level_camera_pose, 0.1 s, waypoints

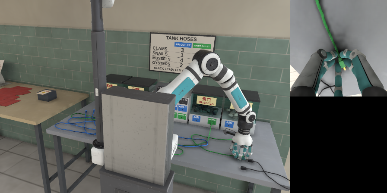R 548 736 1091, 1 100 0, 100 -1 -4, 26, tips 0 -19 147, 18 -6 147, 14 17 147, -14 17 147, -19 -6 147. Base. Camera 751, 1 34 94, 100 -2 0
R637684523501600500600499496026t500500500i500500500m500500500r500500500l500500500 B500500500

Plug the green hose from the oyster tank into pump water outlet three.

R637684523500600500600500496012t500506497i491503496m493491495r508492495l508502496
